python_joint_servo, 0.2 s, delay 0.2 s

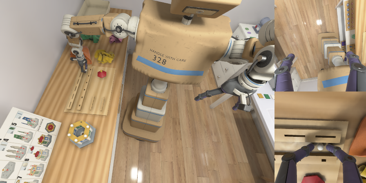R joints 16 81 -131 70 25 9 -89, -49 -648 26, 0 0 -100, -99 -17 0, 29, tips 0 -23 146, 0 22 147. L joints 146 24 -102 110 -84 52 -96, 294 183 533, 0 0 -100, 0 -100 0, 126, tips 0 75 146, 0 -74 147. Torso joints 663. Base. Camera 586 -105 972, -50 -5 -86, -23 97 8
right.servo_j([0.276, 1.407, -2.287, 1.224, 0.435, 0.157, -1.548])
right.gripper.move(0.029)
right.move_thumb(0.000, -0.023, 0.146)
right.move_index(0.000, 0.022, 0.147)
left.servo_j([2.550, 0.413, -1.785, 1.920, -1.462, 0.902, -1.682])
left.gripper.move(0.126)
left.move_thumb(0.000, 0.075, 0.146)
left.move_index(0.000, -0.074, 0.147)
torso.move(0.663)
base.move(0.000, 0.000, 0.000)

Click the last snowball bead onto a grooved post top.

right.servo_j([0.276, 1.406, -2.286, 1.224, 0.434, 0.156, -1.547])
right.gripper.move(0.017)
right.move_thumb(0.000, -0.017, 0.146)
right.move_index(0.000, 0.017, 0.147)
